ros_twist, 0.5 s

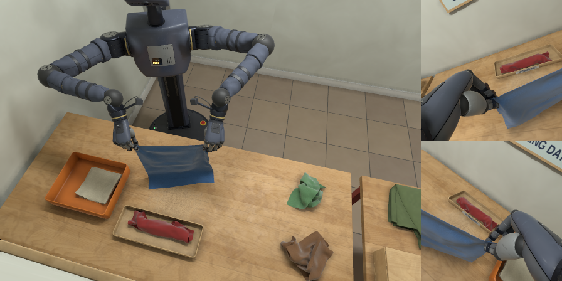R 591 -125 261, 9 24 -97, 99 -12 6, 0, tips 15 39 125, 17 53 126, 6 45 63, -10 43 56, -22 42 51. L 625 164 261, 3 -25 -97, -99 12 -6, 0, tips 15 -44 125, 21 -54 126, 4 -49 126, -13 -47 121, -28 -48 110. Base. Camera 1196 131 1219, -53 5 -85, 11 99 -1

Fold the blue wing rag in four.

right_twist: {linear: {x: -0.089, y: 0.011, z: -0.074}, angular: {x: -0.01, y: -0.06, z: 0.00}}
right_gripper: {position: 0.000}
right_thumb: {thumb_x: 0.000, thumb_y: 0.000, thumb_z: 0.000}
right_index: {index_x: 0.000, index_y: 0.000, index_z: 0.000}
right_middle: {middle_x: 0.000, middle_y: 0.000, middle_z: 0.000}
right_ring: {ring_x: 0.000, ring_y: 0.000, ring_z: 0.000}
right_little: {little_x: 0.000, little_y: 0.000, little_z: 0.000}
left_twist: {linear: {x: -0.088, y: 0.010, z: -0.072}, angular: {x: -0.01, y: -0.06, z: 0.00}}
left_gripper: {position: 0.000}
left_thumb: {thumb_x: 0.000, thumb_y: 0.000, thumb_z: 0.000}
left_index: {index_x: 0.000, index_y: 0.000, index_z: 0.000}
left_middle: {middle_x: 0.000, middle_y: 0.000, middle_z: 0.000}
left_ring: {ring_x: 0.000, ring_y: 0.000, ring_z: 0.000}
left_little: {little_x: 0.000, little_y: 0.000, little_z: 0.000}
cmd_vel: {linear: {x: 0.000, y: 0.000}, angular: {z: 0.000}}
